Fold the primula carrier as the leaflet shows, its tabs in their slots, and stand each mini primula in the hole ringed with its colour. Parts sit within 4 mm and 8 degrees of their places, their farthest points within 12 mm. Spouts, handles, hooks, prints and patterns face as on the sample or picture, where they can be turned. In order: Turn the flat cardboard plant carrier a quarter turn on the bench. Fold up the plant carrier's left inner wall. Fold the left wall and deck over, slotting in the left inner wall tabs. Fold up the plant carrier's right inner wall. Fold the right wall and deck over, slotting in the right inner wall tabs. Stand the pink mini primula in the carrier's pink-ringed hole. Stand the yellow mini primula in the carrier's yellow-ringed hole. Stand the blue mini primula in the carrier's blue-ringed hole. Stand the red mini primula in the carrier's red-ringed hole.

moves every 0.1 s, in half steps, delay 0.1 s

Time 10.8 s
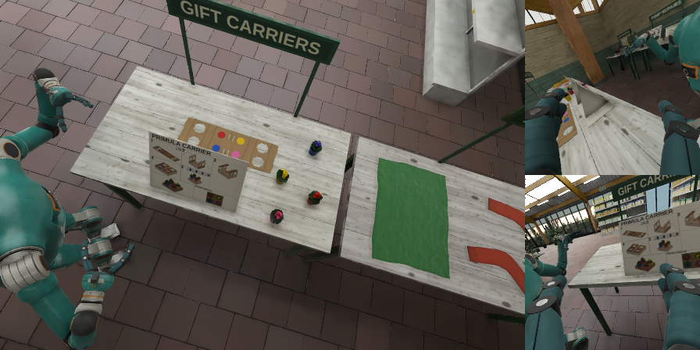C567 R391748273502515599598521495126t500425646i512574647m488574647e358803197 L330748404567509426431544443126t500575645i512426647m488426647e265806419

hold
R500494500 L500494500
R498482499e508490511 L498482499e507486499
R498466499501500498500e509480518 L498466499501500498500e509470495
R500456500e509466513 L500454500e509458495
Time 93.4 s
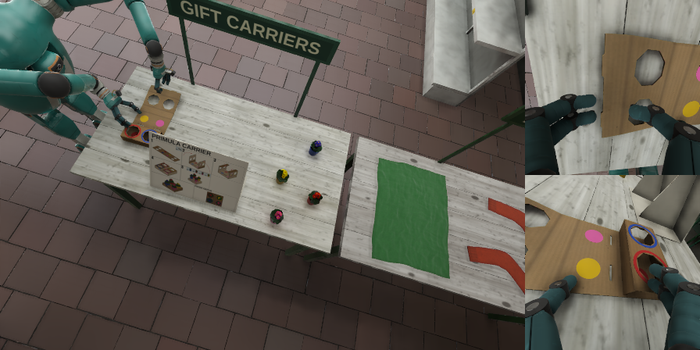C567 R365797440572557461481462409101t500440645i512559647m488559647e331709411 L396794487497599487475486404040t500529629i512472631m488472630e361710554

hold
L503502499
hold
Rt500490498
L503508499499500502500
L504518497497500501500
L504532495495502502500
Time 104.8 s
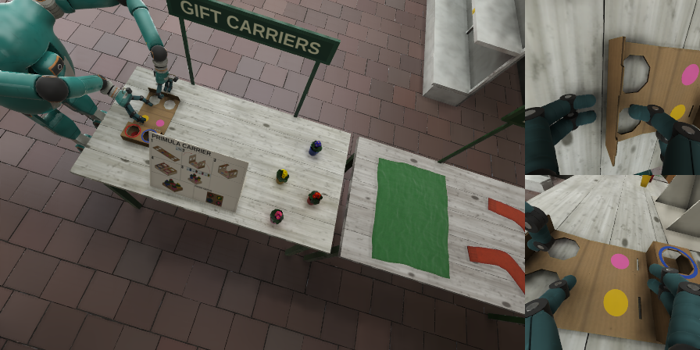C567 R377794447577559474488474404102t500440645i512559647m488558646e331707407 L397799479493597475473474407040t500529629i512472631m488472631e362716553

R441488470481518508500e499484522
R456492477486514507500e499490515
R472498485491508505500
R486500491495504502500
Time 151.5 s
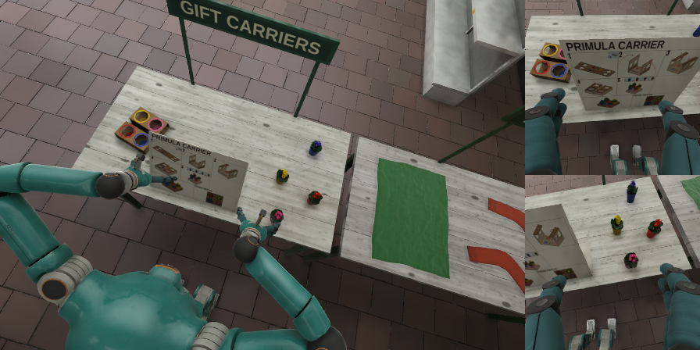C567 R522727299522581554592500462126t500425645i512574646m488574647e559672211 L427727338522581554593500462126t500575645i512426647m488426647e339677304

B506473513
B506474513
B506475512
B505476511
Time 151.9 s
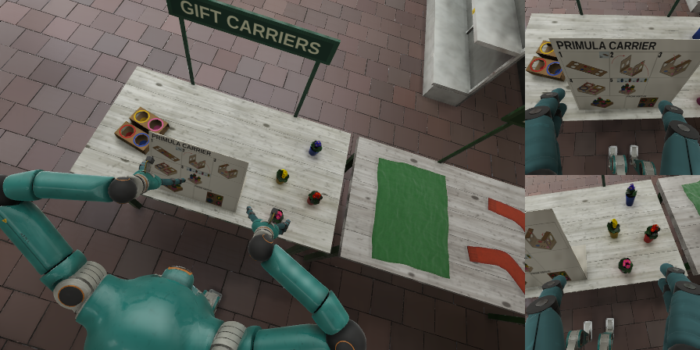C567 R532727301520581555594500466126t500425645i512574646m488574647e574672215 L435727335520581555594500466126t500575645i512426647m488426647e350677297

B505478510
B505480509
B505481509
B504482509
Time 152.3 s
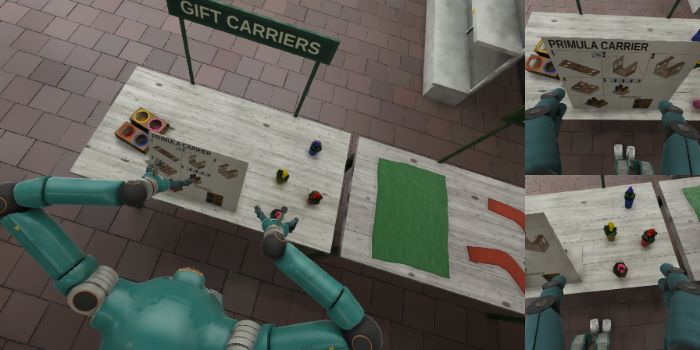C567 R539727302518581556595500469126t500425645i512574646m488574647e583672218 L441727334518581555595500469126t500575645i512426647m488426647e357677294

B504483508
B503484507
B503486506
B503488506
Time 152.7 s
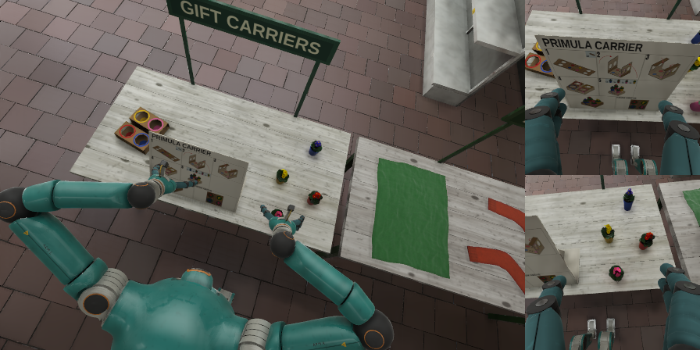C567 R544727304517581556596500471126t500425645i512574646m488574647e590672220 L446727333516581556596500471126t500575645i512426647m488426647e362677291

B503489505
B502490505
B502492504
B501494503
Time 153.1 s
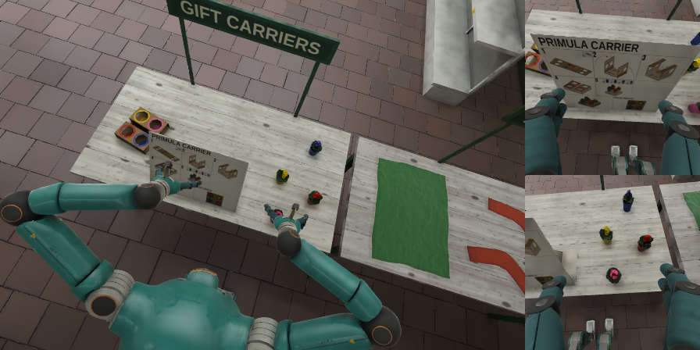C567 R547727305516581556596500473126t500425645i512574646m488574647e594672222 L449727333516581556596500473126t500575645i512426647m488426647e365677289

B501495502
B501497502
B500498501
hold
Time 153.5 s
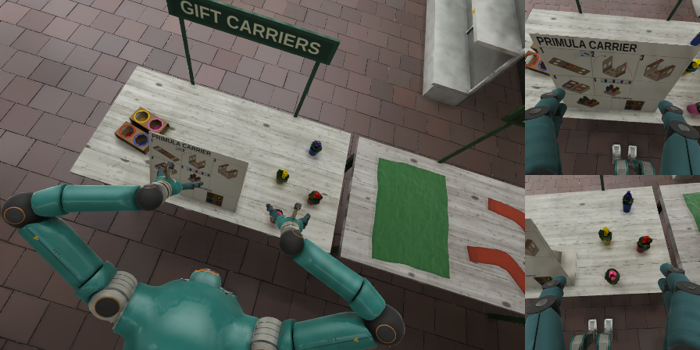C567 R548727305516581556596500474126t500425645i512574646m488574647e596672222 L450727332515581556596500474126t500575645i512426647m488426647e366677288

hold
hold
hold
hold
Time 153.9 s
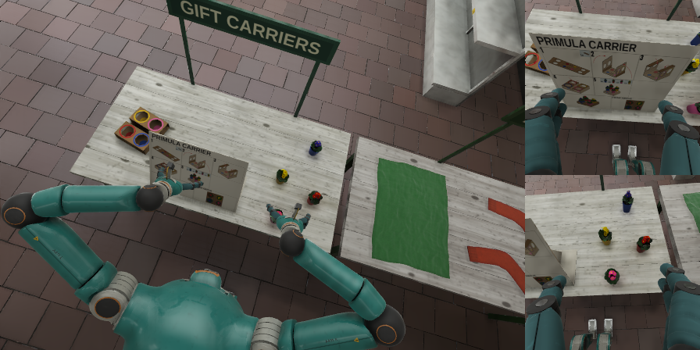C567 R548727305516581556596500474126t500425645i512574646m488574647e596672222 L450727332515581556596500474126t500575645i512426647m488426647e366677288

hold
R515496496500502500500t500504500i500496500m500497500 L512508494500504500500t500496500i500503500m500504500
R534490494500504500500t500512500i500488500m500488500 L526518488500508500500t500488500i500512500m500512500
R559484488497506501500t500512500i500488500 L542528480500514500500t500488500i500512500m500511500
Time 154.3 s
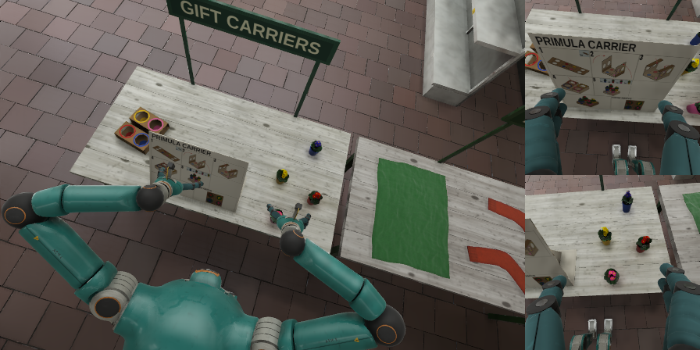C567 R551726304516581556596500473126t500428646i512571647m488572647e597674220 L451728331516581556596500472126t500572646i512429647m488429647e368677289

R578480484496508503500t500510500i500489500m500489500 L559538473499518502500t500490500i500511500m500510500
R589478480497510501500t500507500i500489500m500489500 L568546468499522502500t500493500i500511500m500511500
R596476479496512500500t500506500i500489500m500489500 L573550466500524500500t500495500i500511500m500511500e557498538
R591474481496512500500t500505500i500489500m500489500 L573550466498524499500t500495500i500511500m500511500e558498536
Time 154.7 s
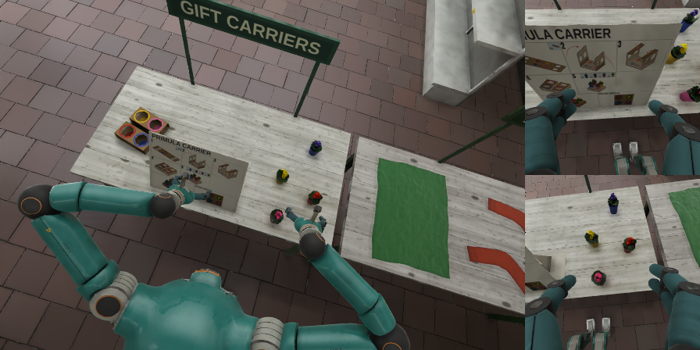C567 R568722301519583553594500466098t500441646i512555647m488556647e602681208 L465737325523582553591501458098t500559646i512444647m488444647e378677297

R584476482497510501500t500506500i500491500m500490500 L574552464497524501500t500494500i500509500m500510500
R564484486497508501500t500507500i500496500m500496500 L573552466499524502500t500493500i500504500m500504500
R544490492498506499500t500508500i500497500m500496500 L573548466500524500500t500492500i500504500m500504500
R521494497t500499500m500499500 L573550466498526499500t500501500i500502500m500501500e572518534
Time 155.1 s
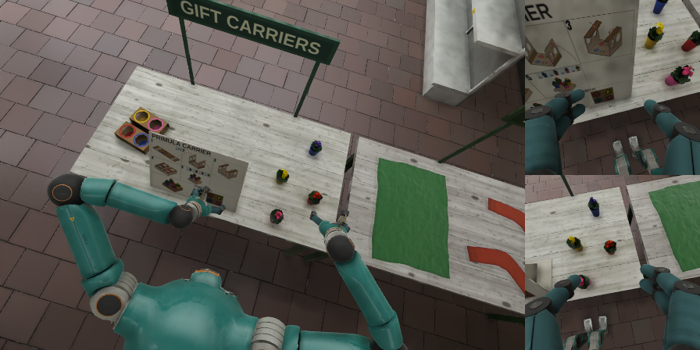C567 R585717297522584550592500460081t500448646i512546647m488546647e604686201 L481748317532582547582501442081t500552646i512454647m488453647e394680306

R504498500t500506500i500491499m500491499 L573550466498526499500t500494500i500509499m500509499e573520528
Rt500503500i500499500m500499500 L573552466499524502500t500497500i500501500m500501500
Rt500505499 L572552465499524502500t500495500
Rm500503500 L573548466498524499500t500498499m500497500
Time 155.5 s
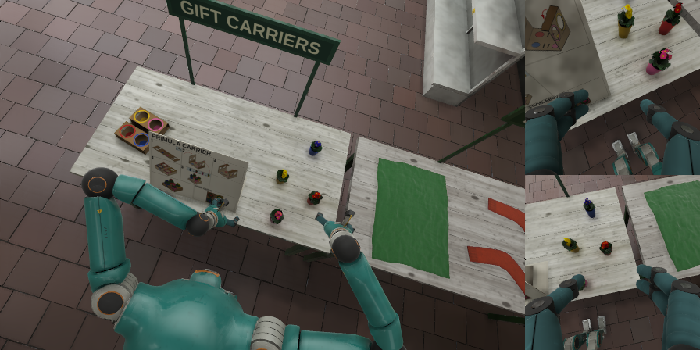C567 R586717297522584549591500459071t500453646i512541646m488541647e604687202 L496759310538583540571501430072t500547646i512459646m488458647e407683311

L573550466498524499500e571532514
L569548466500522500500
L563544470500520500500
L545536479500516500500
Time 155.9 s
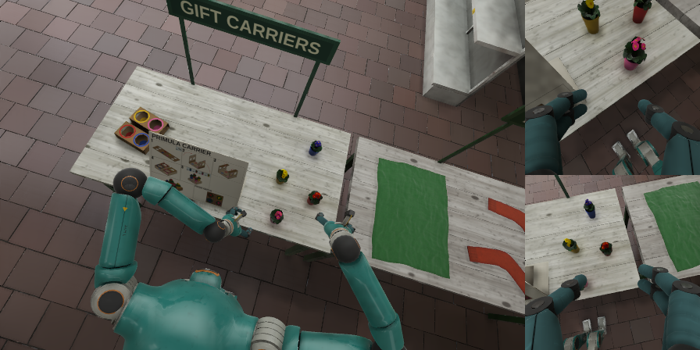C567 R586716297523584550591500459072t500455645i512544647m488544647e604686201 L512769302545584532557501418072t500545645i512456647m488456647e424690314

L530518488500510500500
L514508493
L504502497500502500500
L500500500
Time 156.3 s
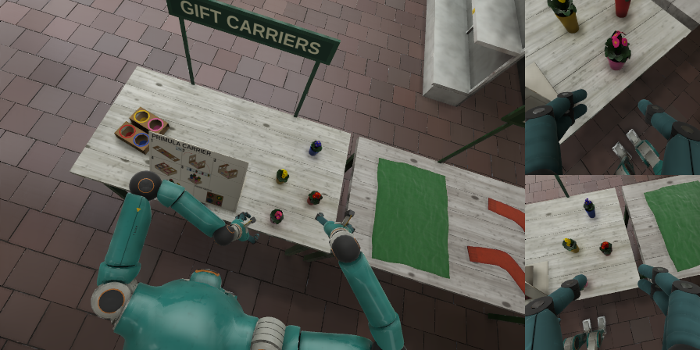C567 R586717297522584550591500459072t500455645i512544647m488544647e604686201 L519774298547584528550500414072t500545645i512456647m488456647e431695314

hold
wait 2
R500498500
L497498501
R499498502
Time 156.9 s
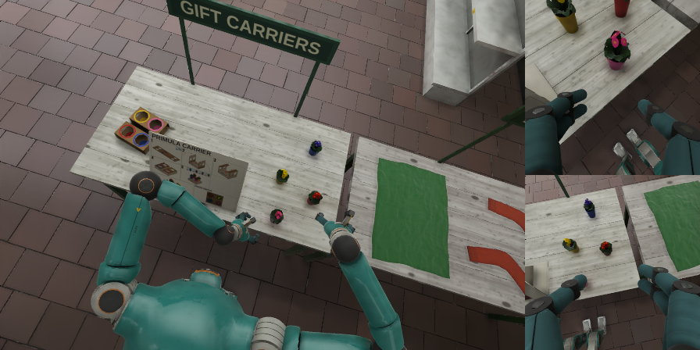C567 R586716297522584550591500459072t500455645i512544647m488544647e604686201 L519774298547584528550500413072t500545645i512456647m488456647e430695314

hold
hold
hold
L514506507i500499500
L529512514
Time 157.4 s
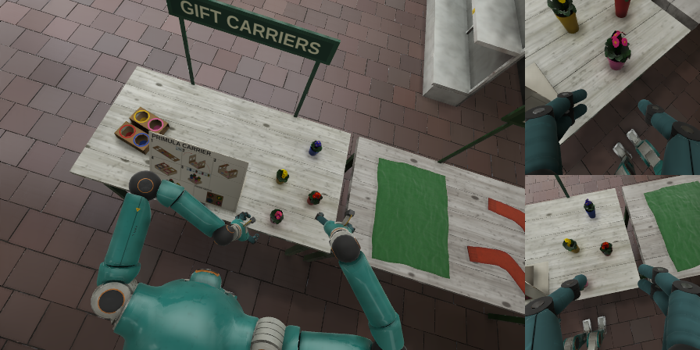C567 R586716297522584550591500459072t500455645i512544647m488544647e604686201 L519774298547584528550500413072t500545645i512456647m488456647e431696314

L549522523
L567530532e549526494
L575538538e557532492
L576540540e559536488
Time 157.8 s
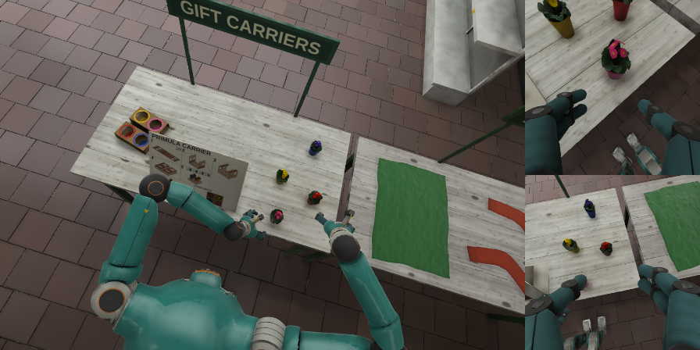C567 R586716297523584550591500459072t500455645i512544647m488544647e604686202 L532780304547584527550500413073t500545645i512456647m488456647e442701313

L570540540e552540487
L561536535e544538486
L544530525e532532489
L529520518e522520491
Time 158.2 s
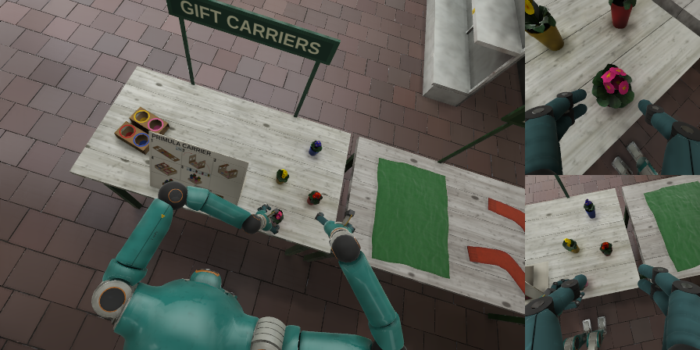C567 R586716297523584550591500459072t500455645i512544647m488544647e604686201 L546788311547584527550500413073t500545645i512456647m488456647e452709310

L514510509
hold
L500500500
hold
Lt500495501i500504500m500504500
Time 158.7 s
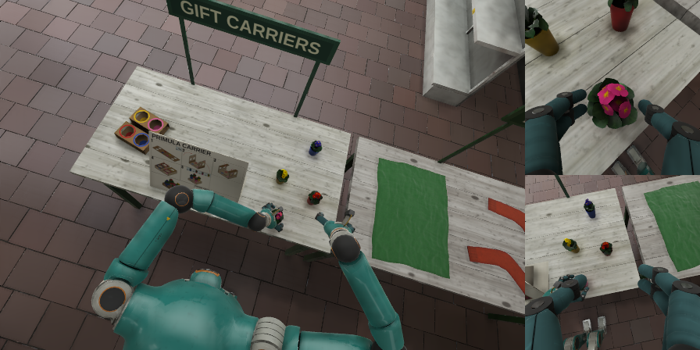C567 R586716297522584550591500459072t500455645i512544647m488544647e604686202 L549790313547584527550500413073t500545645i512456647m488456647e454711309

L498500499t500488501i500512500m500512500
L496500500t500488500m500512500
Lt500488500i500512500m500512500
Lt500498499i500502499m500501499
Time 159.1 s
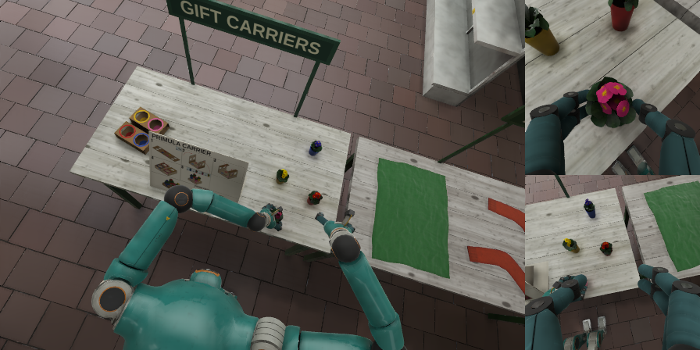C567 R586716297522584550591500459072t500455645i512544647m488544647e604686201 L549790313547584527550500413053t500535646i512465647m488466647e453711309

Lt500495499i500503499m500502499
Lt500491498i500506499m500505499
Li500506499
Lt500490498i500508499m500507499
hold
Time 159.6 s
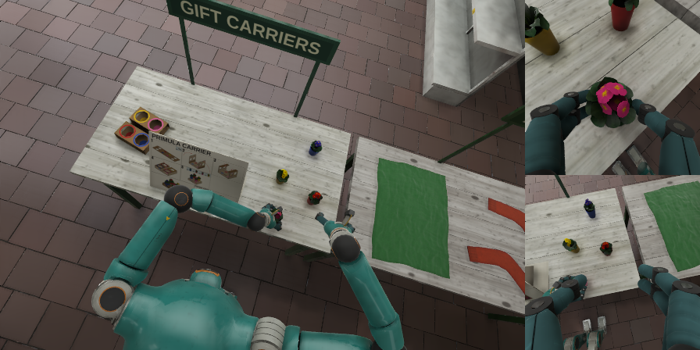C567 R586716297522584550591500459072t500455645i512544647m488544647e604686201 L549790313547584527550500413051t500534645i512465647m488466646e453711309

Lm500507499
R499502502 L500498500i500508499
R492512507 L500482500
R482528516500498500500 L500464500
R469548528500494500500 L500440500
R460564538500492500500 L496424500498500499500
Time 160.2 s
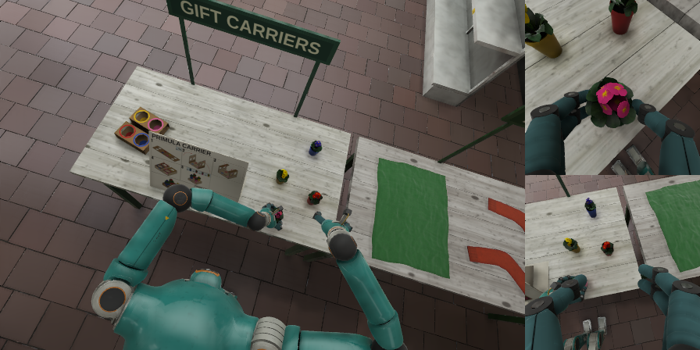C567 R583721300522584550592500460072t500455645i512544647m488544647e604685205 L548785313547584527550500413051t500534645i512466647m488466646e452706309

R454572545500492500500 L473420505498494499500
R450578549502492501500 L447426508500488500500
R448580549502492501500 L426436512500484500500e437440508
R449578547500492500500 L416444514498480499500
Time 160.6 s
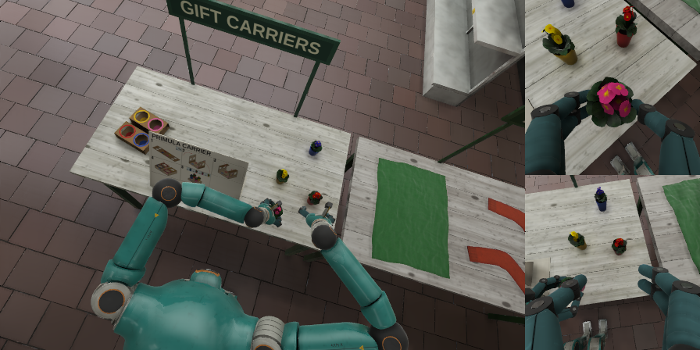C567 R575735308519584551594500465072t500455645i512544647m488544647e603683214 L542770314546584529554500416051t500534645i512466647m488466646e445697311

R451578548500492500500 L411446515500480500500
R450578549502492501500e476502579 L411446515500480500500
R450578549502492501500 L413446516499480502500
R451578548500492500500 L411446515499480502500
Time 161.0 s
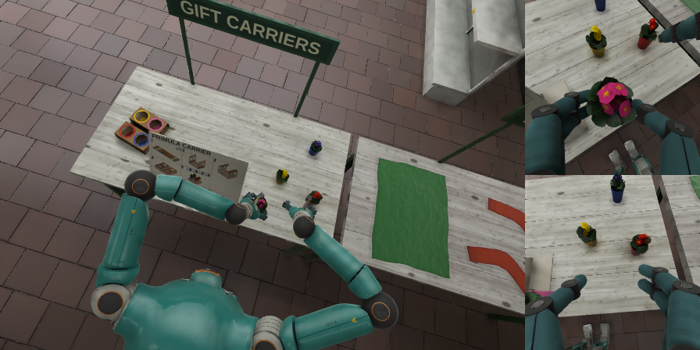C567 R562755321515584552596500472072t500455645i512544647m488544647e597683236 L521756318541584537567499426051t500534645i512466647m488466646e424684312

R453574544500492500500 L414446514500480500500e419460484
R456570541500492500500 L413446516498478499500e422462479
R467552533502494501500 L413448516497478501500e423470477
R479536521502496501500 L412450514499480502500e423478475
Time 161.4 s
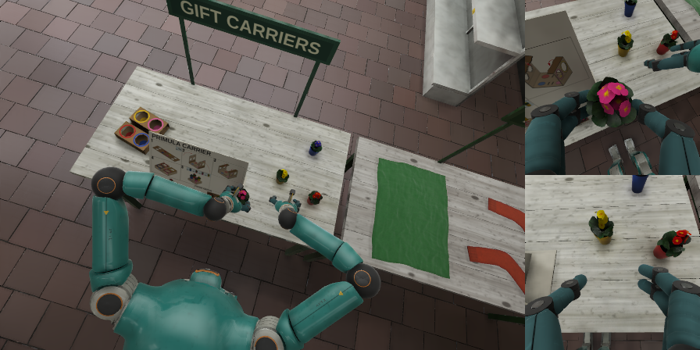C567 R551771330512584553597500478072t500455645i512544647m488544647e591689252 L501744323535584542578499438051t500534645i512466647m488466646e406677307

R490514511 L414444514502480501500e421474467
L411446515499480502500
L411448515497480501500
L413444516500480500500
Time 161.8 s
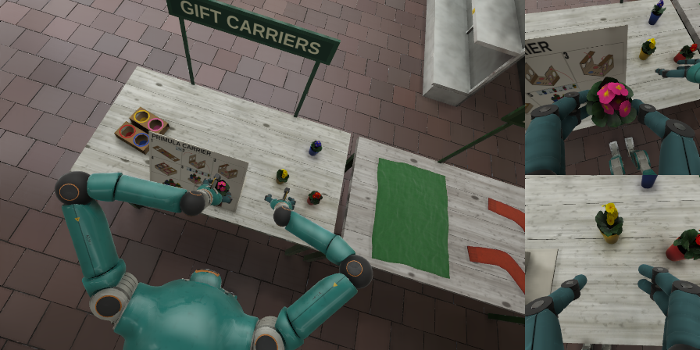C567 R549775332511584553598501479072t500455645i512544647m488544647e590691254 L483734326528584546586500449051t500534645i512466647m488466646e393674302

L413448516499480502500
L413446516500478500500
L415450515500480500500e444498458
L422454514499482502500
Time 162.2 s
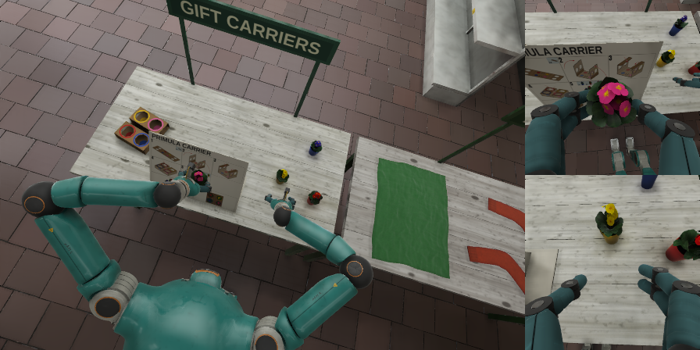C567 R550774332511584554598501479072t500455645i512544647m488544647e590690253 L461720330520584551594499465051t500534645i512466647m488466646e373673291

L442464510499486502500
L461478508500490500500
L482488505
hold
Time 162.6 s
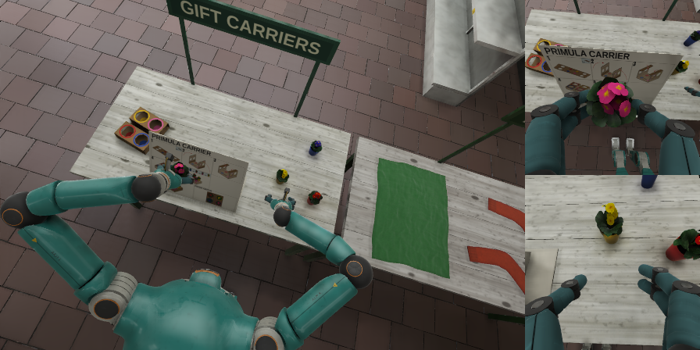C567 R550775332511584554598501479072t500455645i512544647m488544647e590690253 L450713333515584552596499473051t500534645i512466647m488466646e368674287

L500498500
hold
R501500503t500499500m500501500
R502504514
R505512531
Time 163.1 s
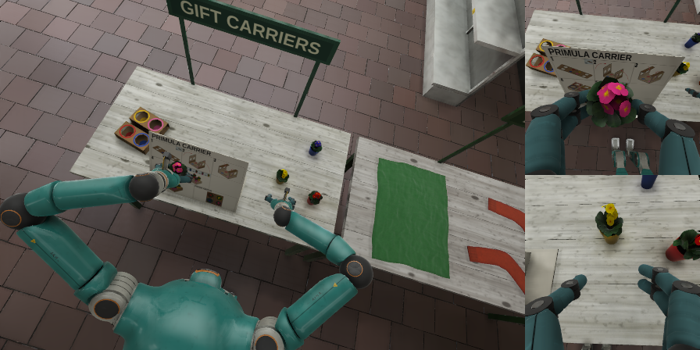C567 R550774333511584554598501479073t500454645i512544647m488545647e590691254 L450713333515584552596499473051t500534645i512466647m488466646e368674287

R512520554498498499500
R516528574
R517534585
R516536587e461536550
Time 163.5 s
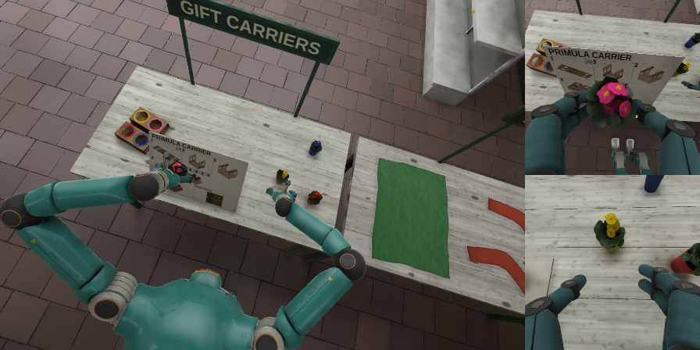C567 R552780346511584553598500480073t500454645i512544647m488545647e584697263 L450713333515584552596499473051t500534645i512466647m488466646e368674287

R517538581
R516538569501500498500
R511530552
R506518534
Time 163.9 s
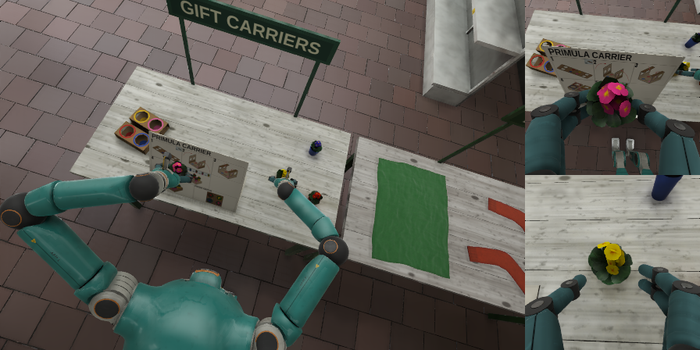C567 R556788363511584552598500480073t500454645i512544647m488545647e577705271 L450713333515584552596499473051t500534645i512466647m488466646e368674287

R505508518
hold
hold
R501500498
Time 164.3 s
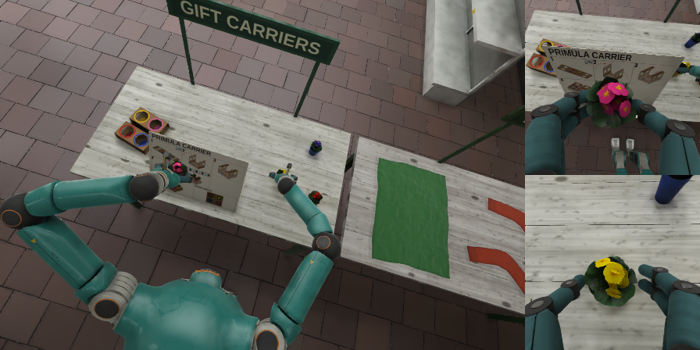C567 R556790366511584553598500480073t500454645i512544647m488545647e575707273 L450713333515584552596499473051t500534645i512466647m488466646e368674287

Rt500505500i500496500m500496500
R500500500t500512500i500488500m500488500
R497500501t500512500i500488500m500488500
Rt500512500i500488500m500488500
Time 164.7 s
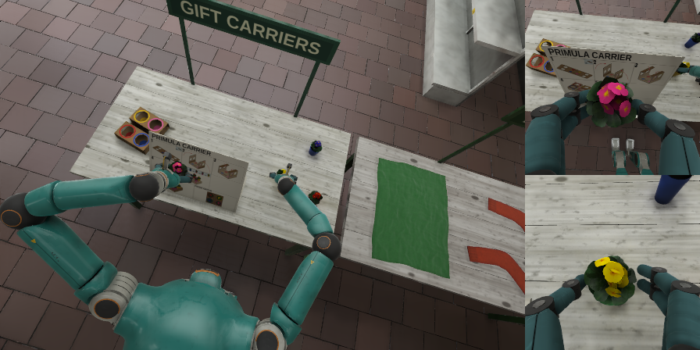C567 R556790366511584553598500480059t500462645i512538647m488538647e575707273 L450713333515584552596499473051t500534645i512466647m488466646e368674287

Rt500502500i500498500m500498500
Rt500505499i500497499m500498499
Rt500508498i500494498m500495498
Rm500494499
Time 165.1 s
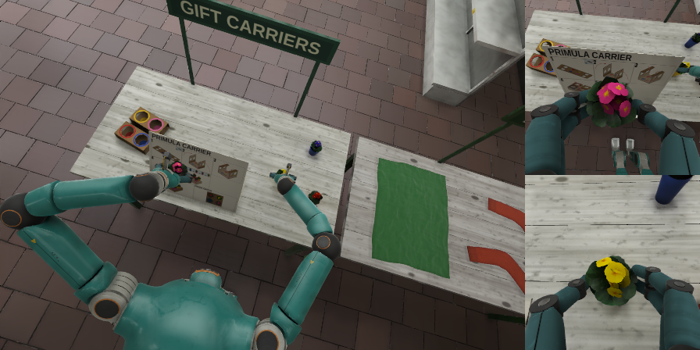C567 R556790366511584553598500480052t500465645i512534647m488535646e575707273 L450713333515584552596499473051t500534645i512466647m488466646e368674287

Rt500509498i500492499m500492499
hold
Rt500509499
R500496500m500493499
R500484500
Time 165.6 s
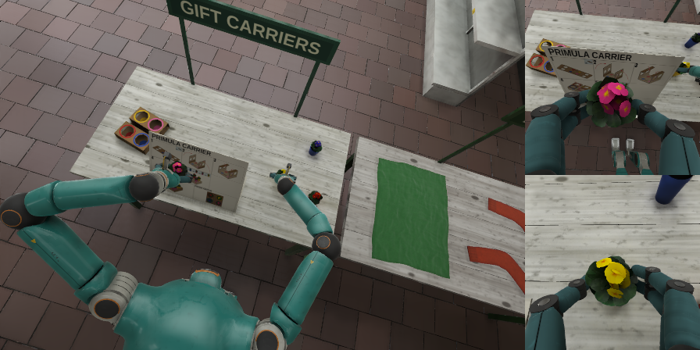C567 R556790366511584553598500480051t500465645i512534647m488534646e575707273 L450713333515584552596499473051t500534645i512466647m488466646e368674287

R500468500
R500446500
R499430497
R497420483
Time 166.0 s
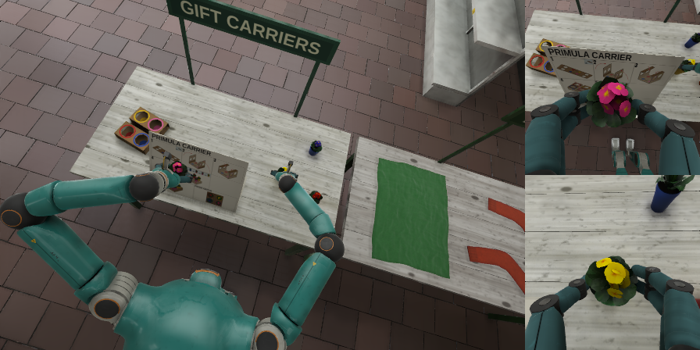C567 R556779366511584553598499480051t500465645i512534647m488534646e577701270 L450713333515584552596499473051t500534645i512466647m488466646e368674287

R496420467500502500500e517440468
R493424450
R491428434
R491432430499502502500
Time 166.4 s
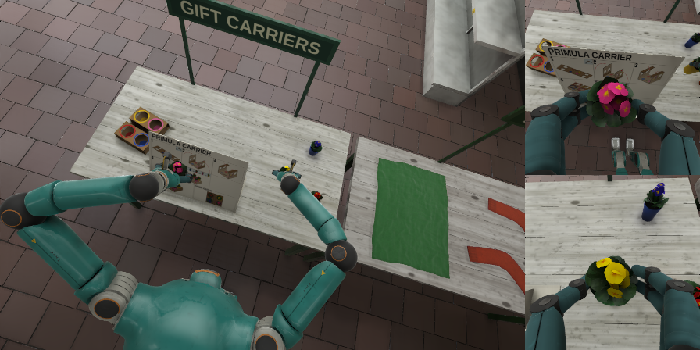C567 R555762355512584553598499479051t500465645i512534647m488534646e582688261 L450713333515584552596499473051t500534645i512466647m488466646e368674287

R491432430
R491432430
R491432430498502499500
R491430430e518462442
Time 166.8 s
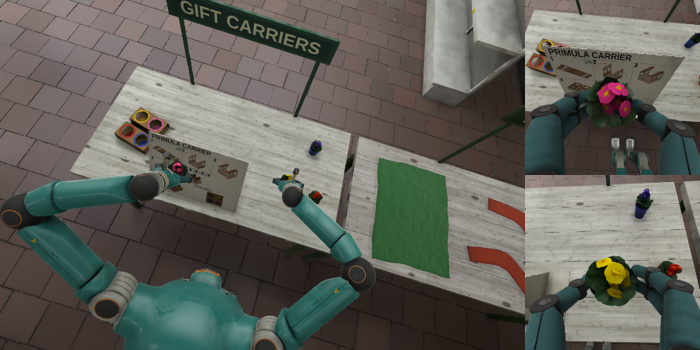C567 R553746340513584553597500477051t500465645i512534647m488534646e588680249 L450713333515584552596499473051t500534645i512466647m488466646e368674287

R489432430500502500500e517464441
R489432429e516472443
R490430431497502501500e516476443
R493432430497502501500e512480446
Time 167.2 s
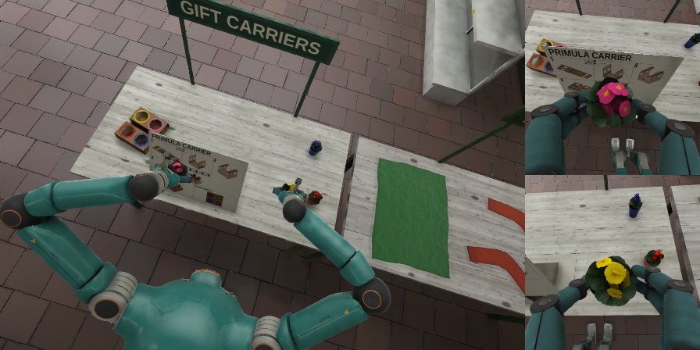C567 R551733326513584553597500476051t500465645i512534647m488534646e591674239 L450713333515584552596499473051t500534645i512466647m488466646e368674287

R492432432e510482447
R491434434500502500500
R493442439
R495456455
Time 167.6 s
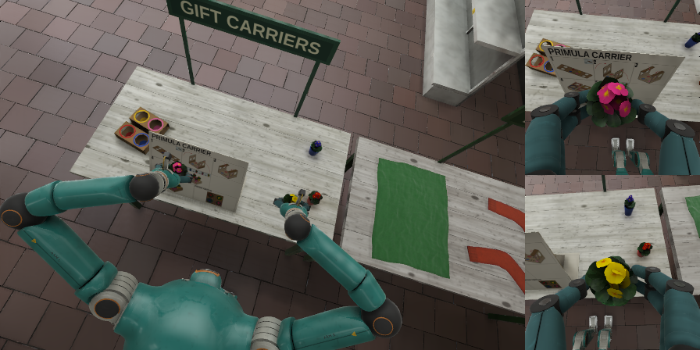C567 R549717309514584553597500475051t500465645i512534647m488534646e594670224 L450713333515584552596499473051t500534645i512466647m488466646e368674287

R496472471
R497486488498502499500
hold
hold
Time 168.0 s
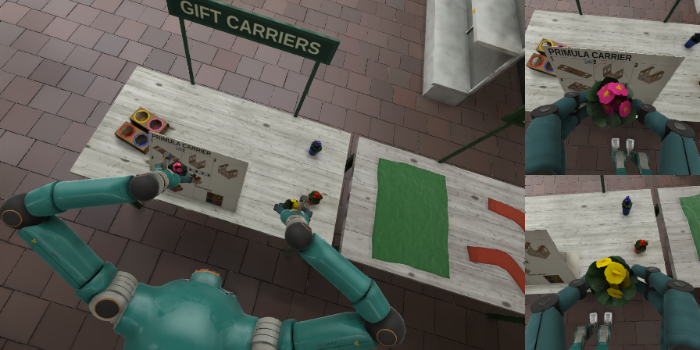C567 R549713305515584552596499474051t500465645i512534647m488534646e594670222 L450713333515584552596499473051t500534645i512466647m488466646e368674287

R500500500
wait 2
B500502499
B499504498
B499505498
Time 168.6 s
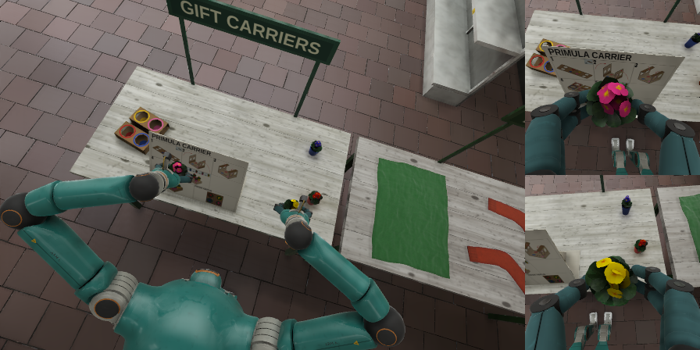C567 R549713305515584552596499474051t500465645i512534647m488534646e593670222 L450713333515584552596499473051t500534645i512466647m488466646e367674288

B498506497
B498507496
B498508496
B498509496
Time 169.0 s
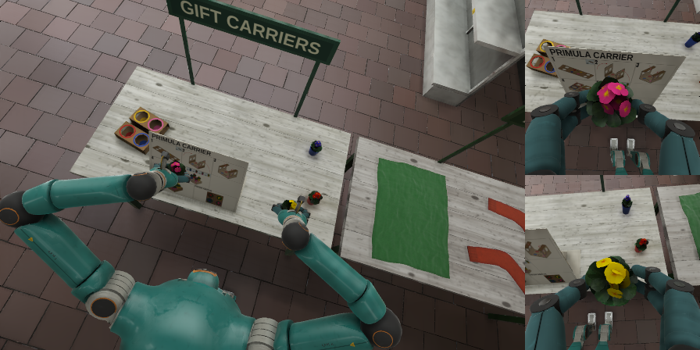C567 R546713304515584552596499473051t500465645i512534647m488534646e590670221 L448713333516584552596499472051t500534645i512466647m488466646e365674289

B497511495
B497512494
B497513493
B497514493
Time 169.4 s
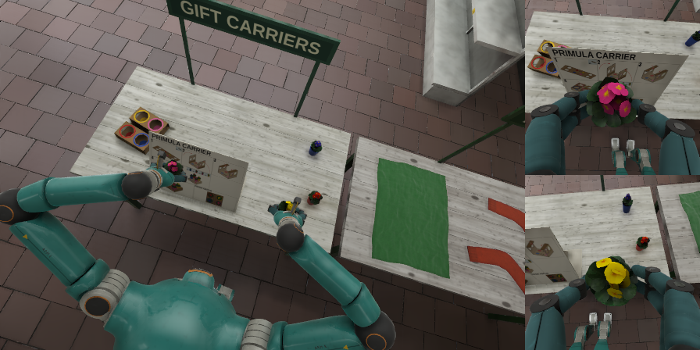C567 R543713303516584552596499471051t500465645i512534647m488534646e585670219 L445713333516584552596499471051t500534645i512466647m488466646e361674291

B496516492
B496517492
B496518491
B495519490
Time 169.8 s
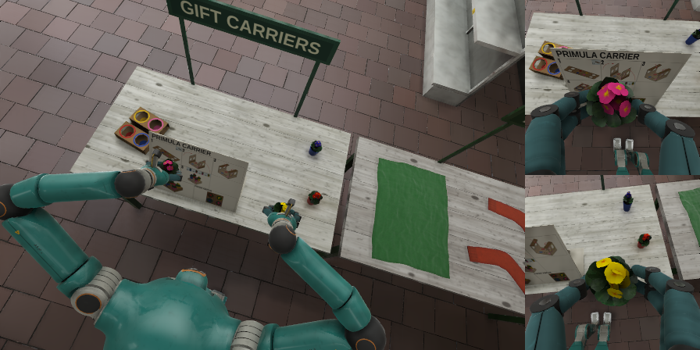C567 R538713302518584551595499469051t500465645i512534647m488534646e578670216 L440713334518584551595499468051t500534645i512466647m488466646e356674294

B495520490
B495521490
B495523489
B494524488
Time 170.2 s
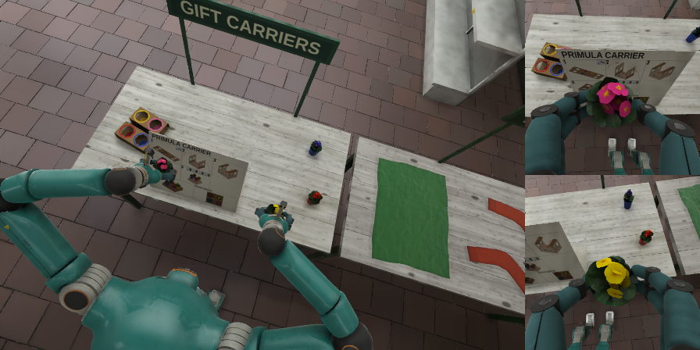C567 R532713300519584551594499466051t500465645i512534647m488534646e568670213 L435713335519584551594499465051t500534645i512466647m488466646e349674298

B494525488
B494526487
B494526487
B493527486
